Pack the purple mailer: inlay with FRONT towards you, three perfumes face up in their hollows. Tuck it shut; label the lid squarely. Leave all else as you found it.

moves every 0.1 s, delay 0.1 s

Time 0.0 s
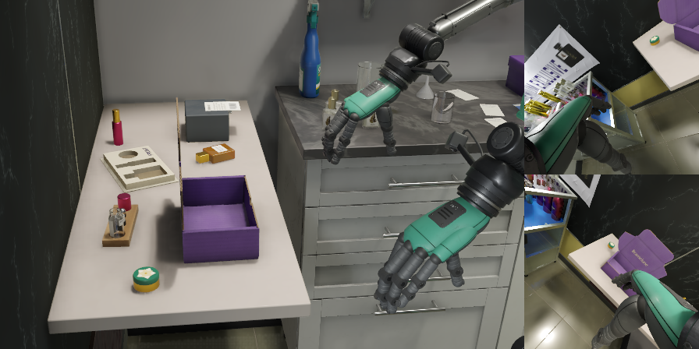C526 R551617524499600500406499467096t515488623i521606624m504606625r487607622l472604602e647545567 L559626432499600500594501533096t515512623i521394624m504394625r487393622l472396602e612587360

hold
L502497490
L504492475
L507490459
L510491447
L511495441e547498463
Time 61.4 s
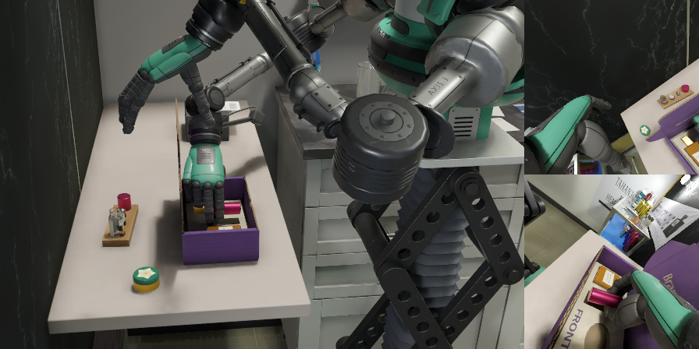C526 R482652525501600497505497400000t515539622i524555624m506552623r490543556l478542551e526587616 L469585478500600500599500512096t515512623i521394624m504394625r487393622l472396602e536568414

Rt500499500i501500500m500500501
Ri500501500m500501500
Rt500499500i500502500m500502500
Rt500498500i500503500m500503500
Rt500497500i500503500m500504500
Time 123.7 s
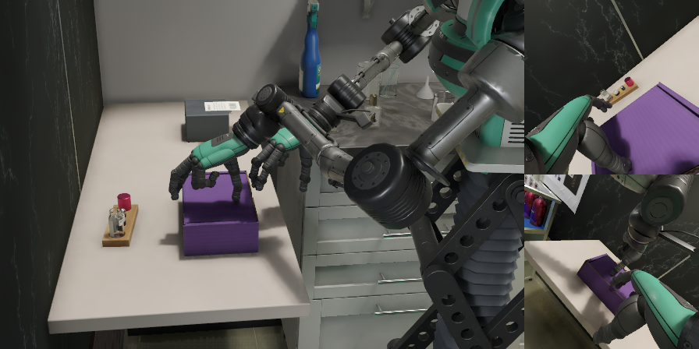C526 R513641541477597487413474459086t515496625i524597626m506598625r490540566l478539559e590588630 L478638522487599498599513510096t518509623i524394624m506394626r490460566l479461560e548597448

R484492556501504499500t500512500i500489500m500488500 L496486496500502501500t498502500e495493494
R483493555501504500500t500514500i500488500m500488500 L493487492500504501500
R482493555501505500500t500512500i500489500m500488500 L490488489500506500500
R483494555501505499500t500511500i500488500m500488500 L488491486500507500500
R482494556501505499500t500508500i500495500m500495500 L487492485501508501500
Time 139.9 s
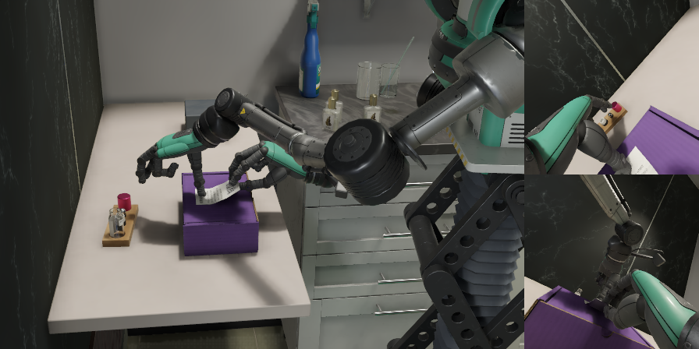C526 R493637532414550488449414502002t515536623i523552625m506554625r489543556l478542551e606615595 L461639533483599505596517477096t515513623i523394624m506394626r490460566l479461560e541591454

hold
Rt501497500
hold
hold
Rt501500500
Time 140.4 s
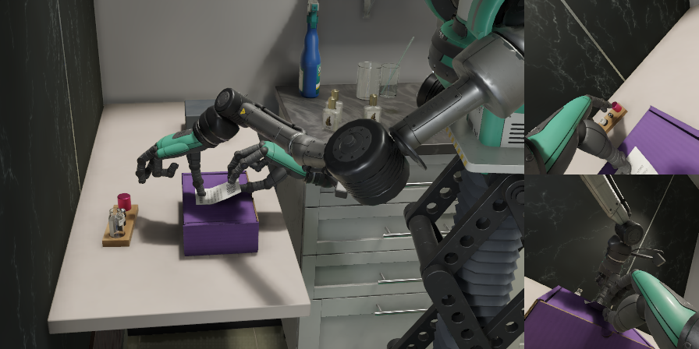C526 R492637532414550488449414502010t515532623i523556625m506558625r489543556l478542551e606615595 L461639533483599505596517477096t515512623i523394624m506394626r490460566l479461560e541591454

hold
Rt501501500
Lt501499500
R502500500t501502500 Lt501500499
R504501500 Lt500501499
R510501501 Lt500504498
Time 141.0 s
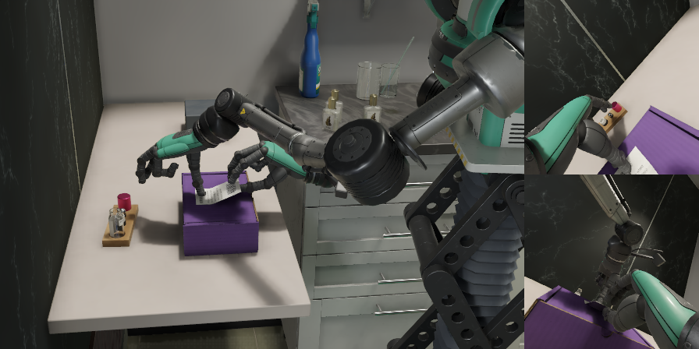C526 R493637532414550488449414502009t515533623i523556625m506558625r489543556l478542551e606615595 L461639533483599505596517477096t515512622i523394624m506394626r490460566l479461560e541591454

R519501503 Lt500504499
R524496507
R523489513e516490519 Lt499500500
R519482519t499501499e515487523
R515478523e515486525
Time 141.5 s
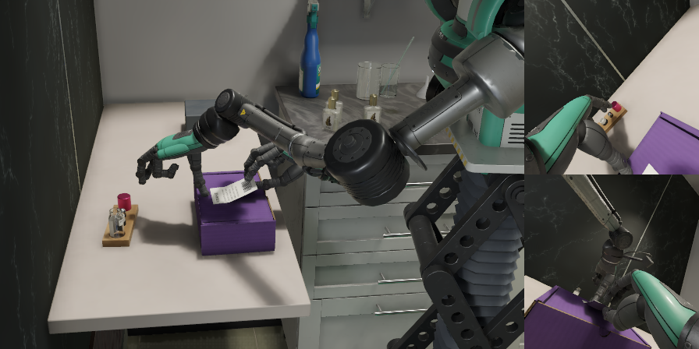C526 R502636535414550488449414502008t516534623i523556625m506558625r489543556l478542551e613612600 L461639532483599505596517478096t516518620i523394624m506394626r490460566l479461560e541591454

R511480520e512487521
R507486514 Lt499499501
R503492507 Lt499499501
R501497503t500500501
Lt499498500
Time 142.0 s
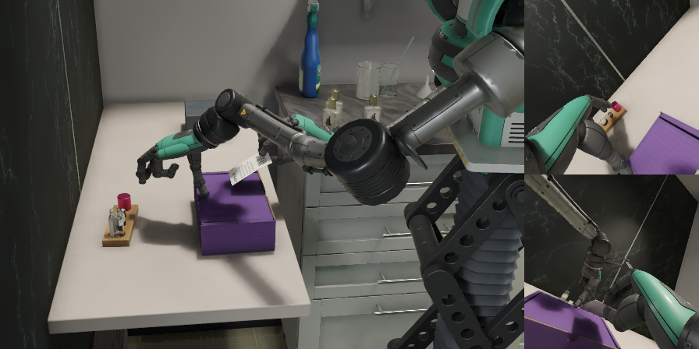C526 R507627543414550488449414502007t515534623i523556625m506558625r489543556l478542551e618606609 L461639533483598505596517478096t515518620i523394624m506394626r490460566l479461560e541591454

hold
hold
Lt499498501
hold
Rt500499500
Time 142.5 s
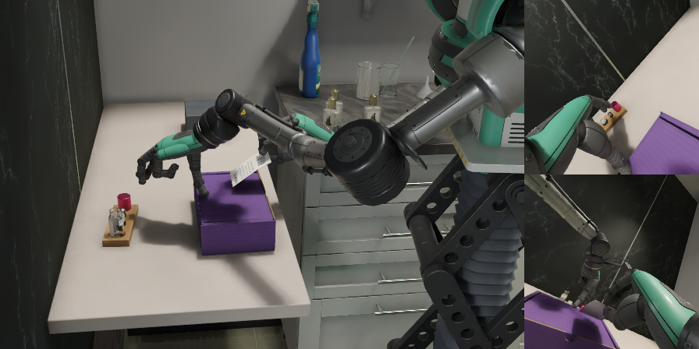C526 R507627543414550488449414502007t515534624i523556625m506558625r489543556l478542551e618606610 L461639533483598505596517478096t515517620i523394624m506394626r490460566l479461560e541591454

hold
hold
hold
Rt500500499 L500499500t499499500
L503495499
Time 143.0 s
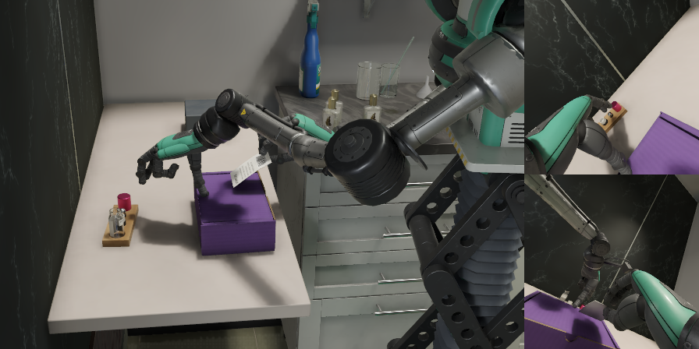C526 R507627543414550488449414502008t515533624i523556625m506558625r489543556l478542551e618606610 L461639533483599505596517478096t515517620i523394624m506394626r490460566l479461560e541591454

L506491498
L511495499t500498502
L514503501t501496503
L511507502
Rt500500501 L504506501
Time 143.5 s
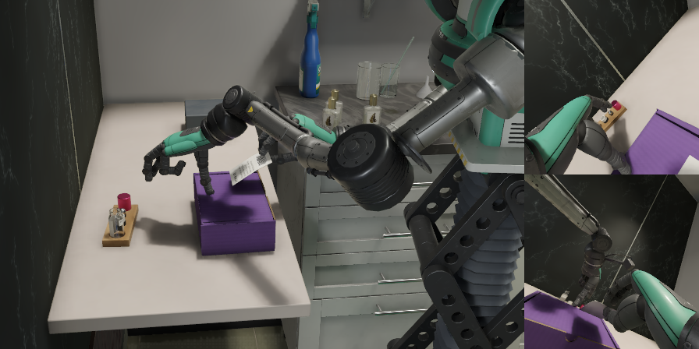C526 R507627543414550488449414502008t515533623i523556625m506558625r489543556l478542551e618606610 L465638532483598505596518478096t514514622i523394624m506394626r490460566l479461560e542592452

L501501500
L503497500
L510495501
Rt500501500 L516496502
L514502502
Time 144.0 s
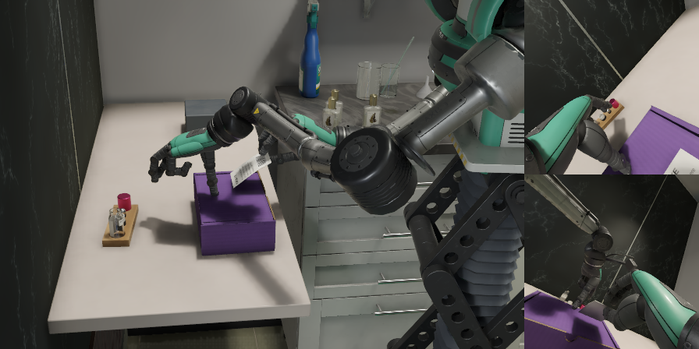C526 R507627543414550488449414502008t515533624i523556625m506558625r489543556l478542551e618606610 L468638533483598505596517477096t515512623i523394624m506394626r490460566l479461560e543593451

L507508502
L502507501
L501502500
L507496500e499498496
L513491501t501500500
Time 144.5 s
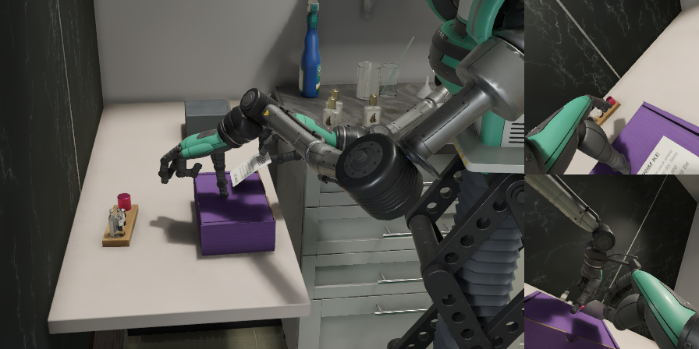C526 R507627543414550488449414502007t515534624i523556625m506558625r489543556l478542551e618606610 L472639533483598505596517477096t514512623i523394624m506394626r490460566l479461560e545594450

Rt500500499 L513496502
L510506501
Rt500499499 L505509501
Rt500499500 L501505501
L500503500
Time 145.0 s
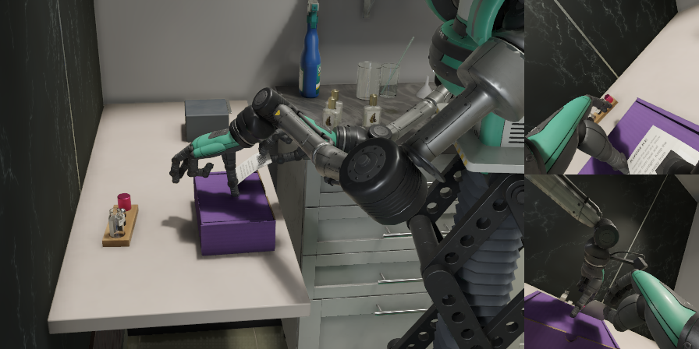C526 R507627543414550488449414502008t515534623i523556625m506558625r489543556l478542551e618606610 L477639534483598505596518478096t515512623i523394624m506394626r490460566l479461560e546595448

hold
hold
hold
L500496500t502500500
Rt500500501 L500489499
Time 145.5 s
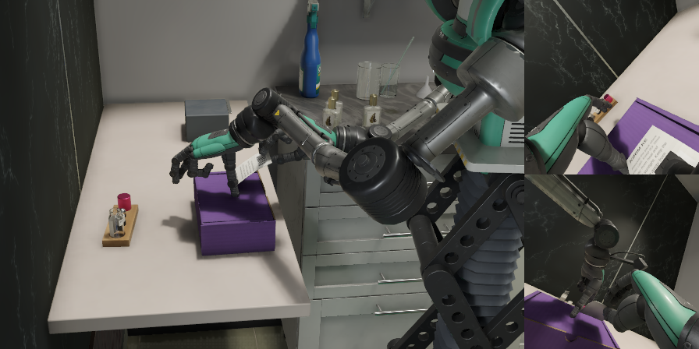C526 R507627543414550488449414502008t515533623i523556625m506558625r489543556l478542551e618606610 L477639534484599505596517477096t514512623i523394624m506394626r490460566l479461560e546595449

L499480494
L498474488t499500500
L496473480t499500500
L495475473e498488476
Rt501501500 L493476469
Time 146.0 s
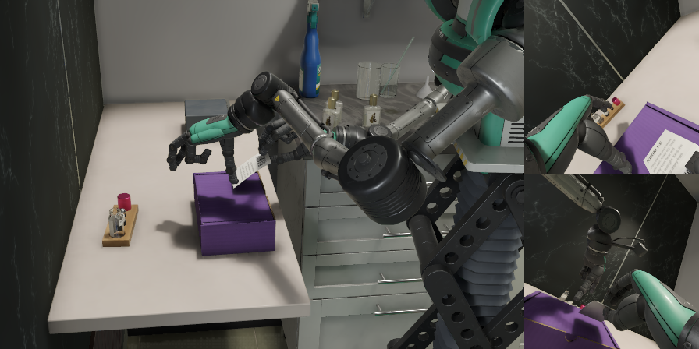C526 R507627543414550488449414502008t515533624i523556625m506558625r489543556l478542551e618606610 L476629529483598505596518478096t515512623i523394624m506394626r490460566l479461560e545593444

L493477470
L496483478
Rt500500499 L498489486
L499495494
hold
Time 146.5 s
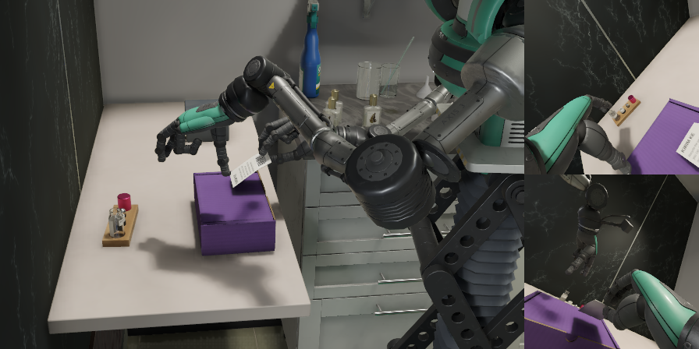C526 R507627543414550488449414502007t516534624i523556625m506558625r489543556l478542551e618606610 L474619516483598505596518477096t515512623i523394624m506394626r490460566l479461560e545588433

L500500500
hold
Rt499500500
hold
R499500499
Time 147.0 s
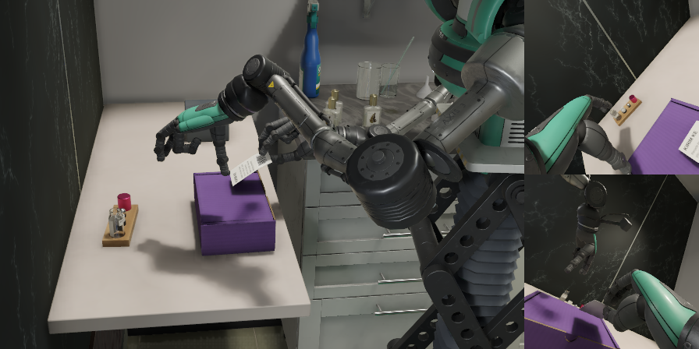C526 R507627543414550488449414502008t515534623i523556625m506558625r489543556l478542551e618606610 L474619515483598505596518477096t515512623i523394624m506394626r490460566l479461560e545587433

R495500495 L499503502
R491501489 L498507503
R487502484t500500501 L497510504500499500500
R484503481499500500500 L497512504
R484505482 L497513505
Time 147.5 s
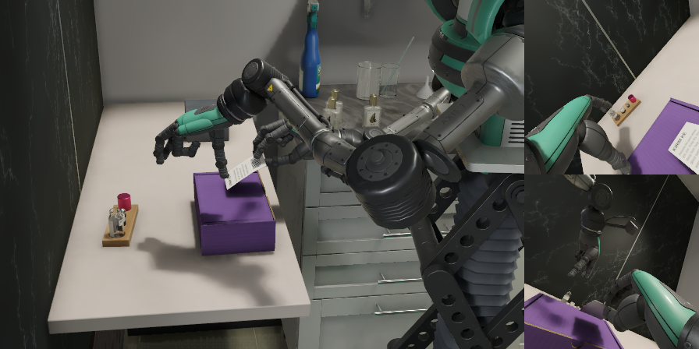C526 R504628539414550488449414502008t515534623i523556625m506558625r489543556l478542551e616609605 L473621517483598504596518478096t515512623i523394624m506394626r490460566l479461560e545588434

R486508485 L498513506500499500500
R492511492 L497512505
R497514498 L497512505
R502515501 L497512505499499501500
R504514501t500499499 L497512505
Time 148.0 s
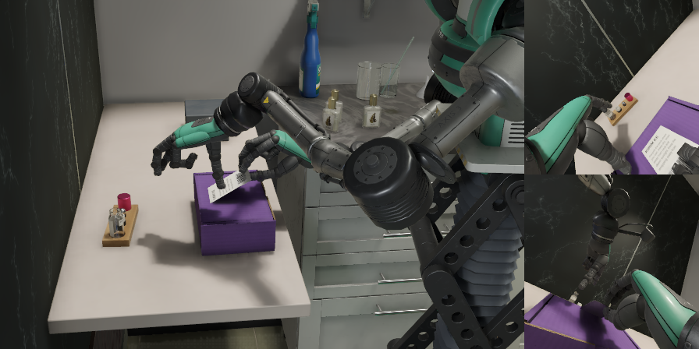C526 R498633533414550488449414503008t515534624i523556625m506558625r489543556l478542551e610613598 L471628519483598504596517479096t515512623i523394624m506394626r490460566l479461560e546591438

R503510500 L498508504500499500500
R502507500t501499499 L499505502
L500502501
L500501500
L500500500
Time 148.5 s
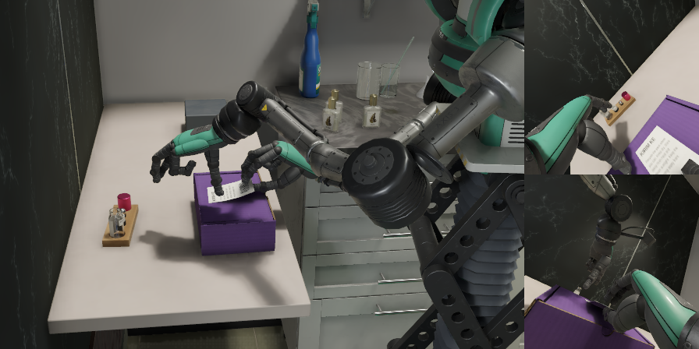C526 R499638533414550488449414503009t515533623i523556625m506558625r489543556l478542551e610613598 L470632521483598503597518481096t515512623i523394624m506394626r490460566l479461560e546592440

Rt500501501
hold
hold
hold
Rt499500500
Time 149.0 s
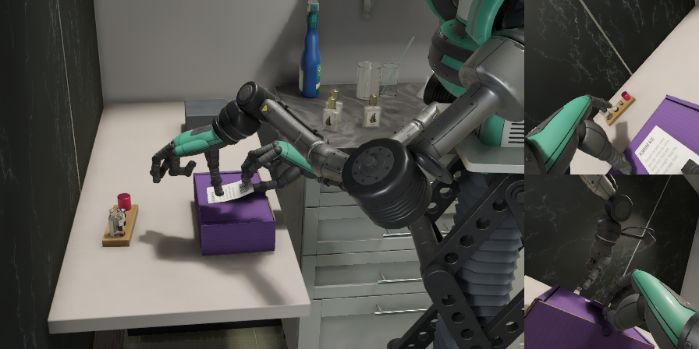C526 R499638533414550488449414503008t515534624i523556625m506558625r489543556l478542551e610613598 L470632521483598503596518481096t515512623i523394624m506394626r490460566l479461560e546592441

R500500500500499500500 L501500505e497498502
R500501500500498500500 L504500513
R500501500500498500500 L505502520
R500501500 L506505524
R500501500 L505508521
R500501500 L504511515
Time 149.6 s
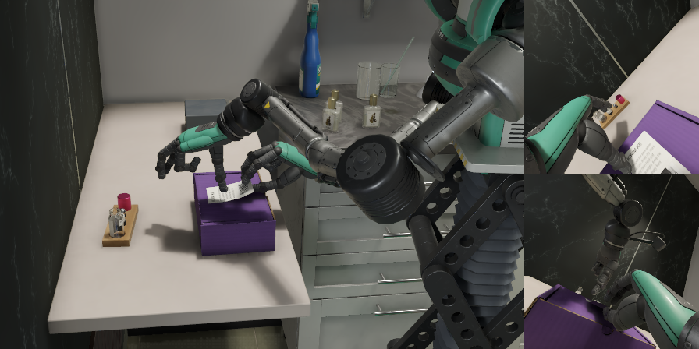C526 R499638533415550486449414502008t515534624i523556625m506558625r489543556l478542551e610613599 L472634528483598503597517480096t515512623i523394624m506394626r490460566l479461560e544593446

L502513509
L501513503
Rt500500499 L501510500
hold
R503500500t501501499
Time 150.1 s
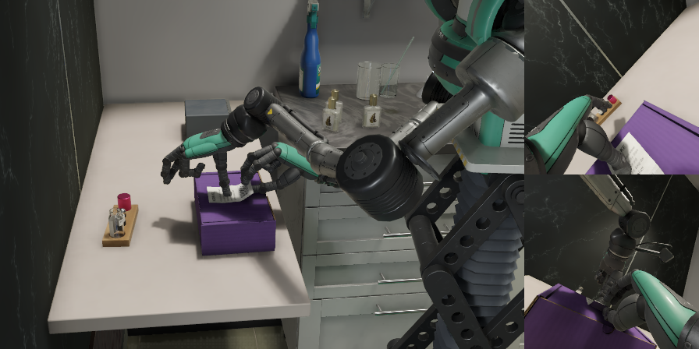C526 R499638533415550486449414502009t514533624i523556625m506558625r489543556l478542551e610613599 L473639533483598503597517481096t515513623i523394624m506394626r490460566l479461560e545595450

R506499500t501502499
R507499501t501503499 Lt501499501
R505499501t501502500i500502500m500502500r500499501l500499501 L500503499
Rt500500501i500504500l500500503 Lt501497501
Rm500502501r500498506l500499504
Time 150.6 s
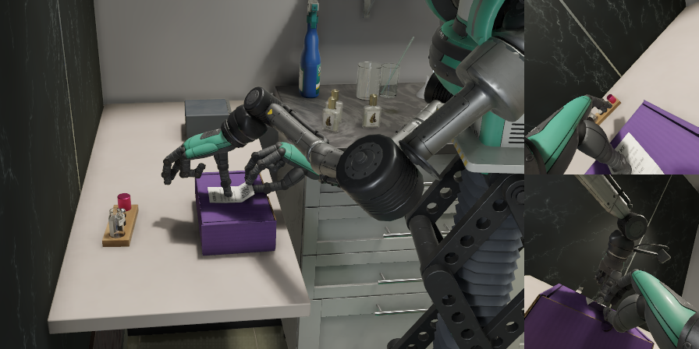C526 R501638534415550486449414502008t515534623i523556625m506558625r489543556l478542551e611613600 L473639533484599503597517481096t515514622i523394624m506394626r490460566l479461560e545595450

Rt500499501i500503500r500499504l501498506
Ri500502501r500498507 Lt501496501
Rm501501500l501500502
R499500500l500500502 Lt501495502
Rr500500502
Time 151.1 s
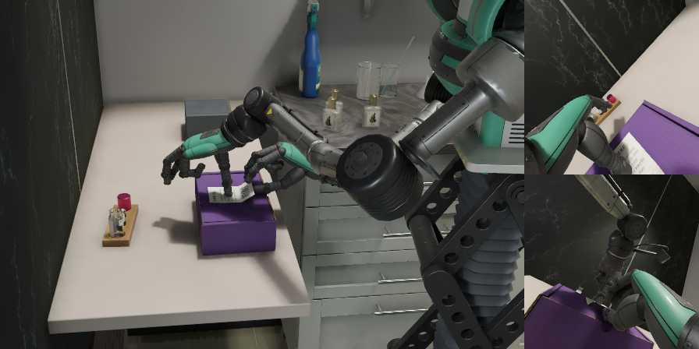C526 R501638534415550486449414502013t515533624i523561626m506560626r490540564l478540558e611613600 L473639533484599503597516480096t515514622i523394624m506394626r490460566l479461560e545595451

Lt501494502
R499500500
Rl501499501
R500500500 Lt501494502
R506500501
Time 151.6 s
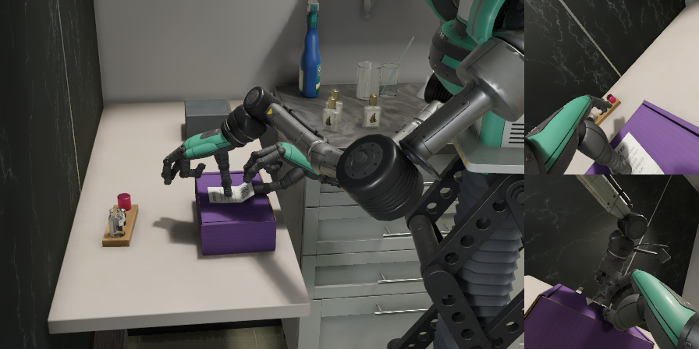C526 R501638533415550486449414502013t515533624i523561626m507561625r490540566l478539559e611613600 L473639533484599503597516480096t515514623i523394624m506394626r490460566l479461560e545595451

R512500503 Lt501494502
R516496509e509491515 Lt501493502
R516490517
R511483527
R504479532
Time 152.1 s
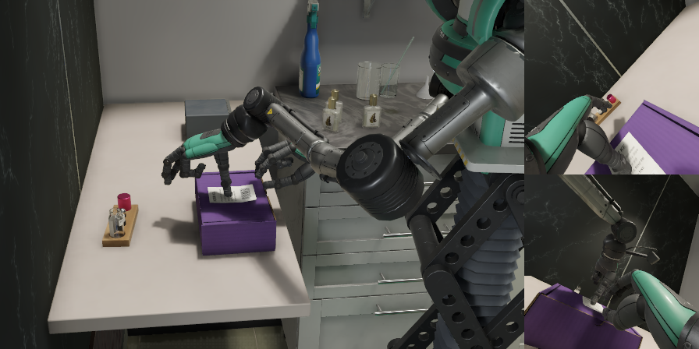C526 R507636537415550486449414502013t515533624i523561626m507561625r490540566l479539560e615609605 L473639533484599503597516480096t515513623i523394624m506394626r490460566l479461560e545595451

R500482527
R499489517 Lt502493502
R499495508
hold
hold
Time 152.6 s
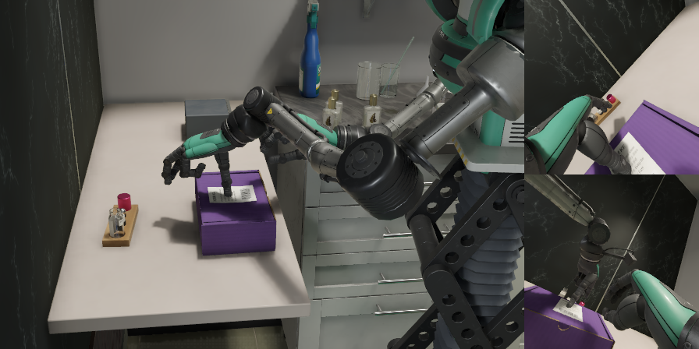C526 R509629549415550486449414502013t515533624i523561626m507561625r490540566l479539560e618602615 L473639533484599503597516480096t515513623i523394624m506394626r490460566l479461560e545595451

hold
hold
hold
Lt502492502
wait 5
Lt502493502
Lt502494501
hold
hold
hold
Lt501496501
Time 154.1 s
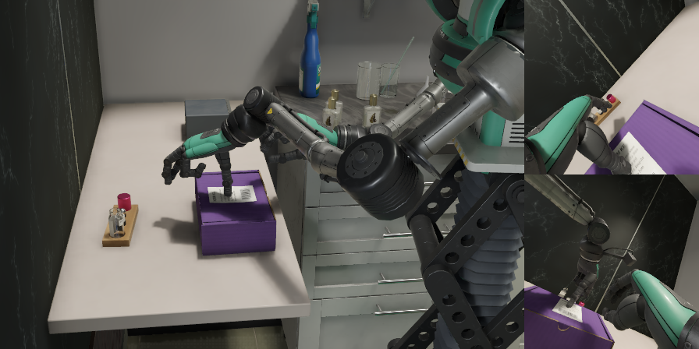C526 R509629549415550486449414502013t515533624i523561626m507561625r490540566l479539560e618602615 L473639533484599503597516480096t515511623i523394624m506394626r490460566l479461560e545595451

Lt501497500
hold
hold
Lt501496501
hold
hold
Lt501496501
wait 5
L496498500
L492494500
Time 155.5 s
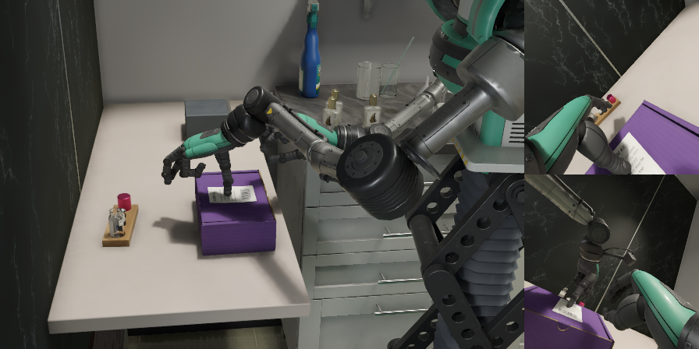C526 R509629549415550486449414502013t515533624i523561626m507561625r490540566l479539560e618602615 L473639533484599503597516480096t515512622i523394624m506394626r490460566l479461560e545595451

L486496500t500499501
L484502498t499503500
L489506498
L496505499t499502500
L501501499
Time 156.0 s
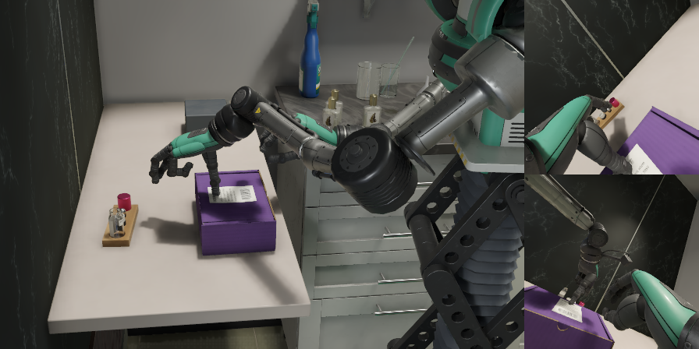C526 R509629549415550486449414502013t515533624i523561626m507561625r490540566l479539560e618602615 L467639533483599503597517480096t516513623i523394624m506394626r490460566l479461560e543593453

L505496500
L516494502e502501492
L526494504
L523502503
R501499500 L514509502
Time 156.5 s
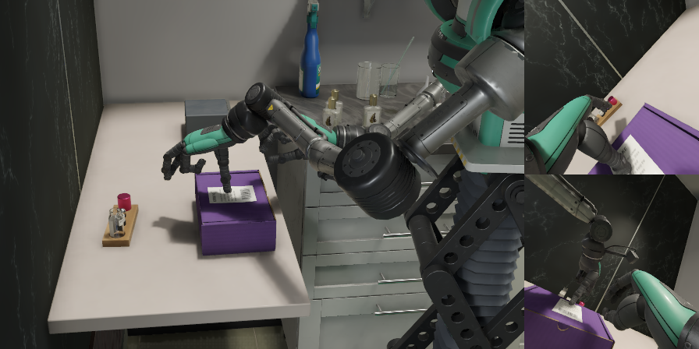C526 R508629549415550486449414502013t515533624i523561626m507561625r490540566l479539560e618602615 L475637534483598503596518481096t515512623i523394624m506394626r490460566l479461560e544594450

L506510501
L502505501
L506499501t501501500
L512494502
L514497502
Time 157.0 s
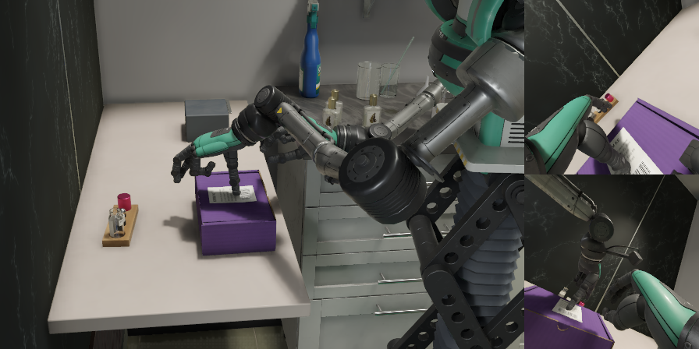C526 R508629549415550486449414502013t515533624i523561626m507561625r490540566l479539560e618602615 L479639534483599503597517481096t514512623i523394624m506394626r490460566l479461560e546596450

L513504502
L508508501
L503506500
L501506500
hold
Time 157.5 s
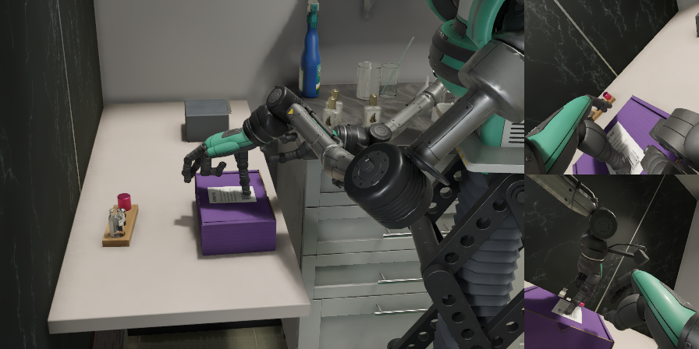C526 R509629549415550486449414502013t515533624i523561626m507561625r490540566l479539560e618602615 L483639535483598504597518481096t514511623i523394624m506394626r490460566l479461560e548597449

hold
R498496508t500497501i500503500m500503500 L501497499t502501500
R495492517t500491501i500508500m500508500 L501487497
R493488524500499500500t500486500i500513500m500513500 L499476490t502502500e495492488
R492486527t500483500i500516500m500516500 L499469481t500501500
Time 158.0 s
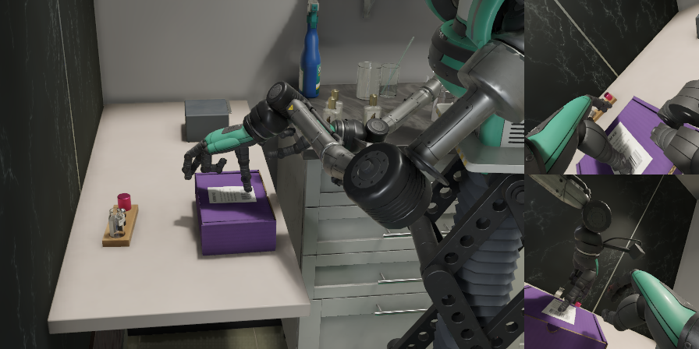C526 R507627553415550486449414502024t515528625i523566626m507566625r490540566l479539560e618600617 L483636534483599503597517480096t516512623i523394624m506394626r490460566l479461560e548597449

R491486529t500482500i500518500m500518500 L499467471
R491486529t500482500i500518500m500518500 L499469464
R491485529t500482500i500518500m500518500e494476521 L499470461t499500500
R492486528t500482499i500514500m500517500e493476520 L499472463
R493489522t500485498i500513499m500515500 L499478473
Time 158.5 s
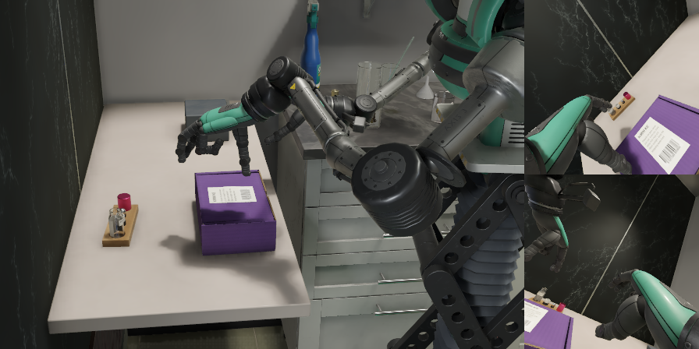C526 R503619569415550485449414501080t515500625i523595626m507594626r490540566l479539560e616589629 L483619517482598504596518481096t515513623i523394624m506394626r490460566l479461560e548591434

R496494514i500508498 L500487483
R498496506i500505499 L500493492
hold
R500500500
hold
